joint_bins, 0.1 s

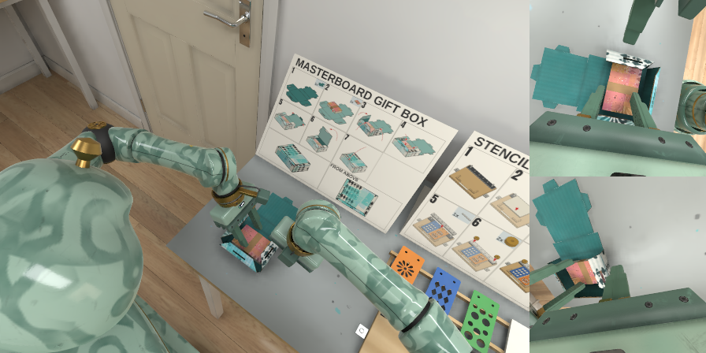R joints 96 39 -87 119 113 -95 109, 451 -94 46, 1 20 -98, -2 -98 -20, 0. L joints 79 30 -73 114 103 -90 15, 451 6 35, 0 -45 -89, -100 0 1, 46. Torso joints 208. Base. Camera 176 -185 748, 49 30 -82, 59 -81 6

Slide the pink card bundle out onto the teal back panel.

128 128 128 128 128 128 128 0 132 123 123 126 130 123 135 159 128 128 128 128
